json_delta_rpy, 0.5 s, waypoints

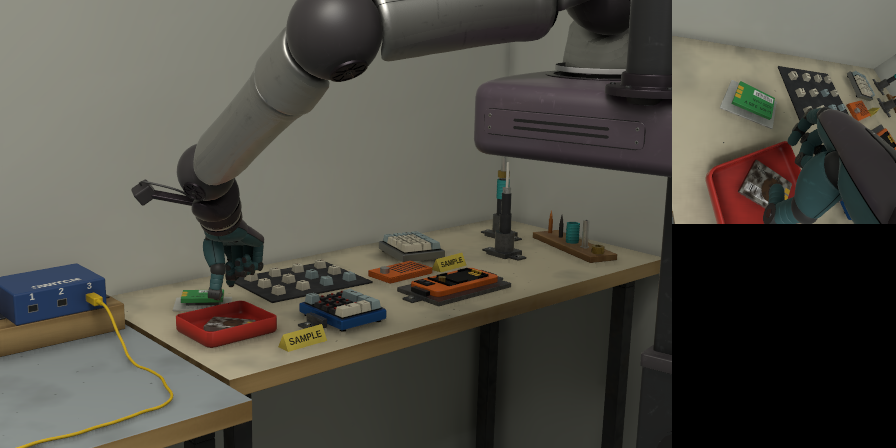R 572 145 870, 0 0 -100, 49 -87 0, 32, tips 16 15 109, 16 79 109, 6 43 74, -10 40 66, -22 39 60. Base. Camera -442 1091 1311, 63 -74 -24, -76 -65 0

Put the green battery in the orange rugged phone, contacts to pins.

{"arm": {"position": {"x": 92.1, "y": -43.4, "z": -7.2}, "rotation": {"roll": 0.2, "pitch": 0.0, "yaw": 13.9}, "thumb": {"thumb_x": 0.2, "thumb_y": 0.4, "thumb_z": -0.5}, "index": {"index_x": 0.0, "index_y": -0.1, "index_z": 0.1}, "middle": {"middle_x": 0.0, "middle_y": 0.1, "middle_z": -0.4}, "ring": {"ring_x": -0.1, "ring_y": -0.1, "ring_z": -0.2}, "little": {"little_x": 0.3, "little_y": 0.0, "little_z": 0.1}}, "base": {"forward": 0.0, "left": 0.1, "turn_left": 0.0}}
